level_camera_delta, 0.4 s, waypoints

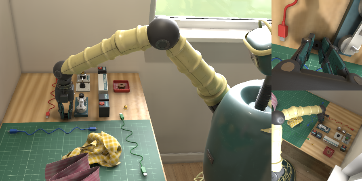R -270 855 1084, -1 100 0, 99 1 12, 22. Base. Camera 877, 4 54 84, 100 -7 0

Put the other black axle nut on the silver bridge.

R500497500500500500489 B500500500
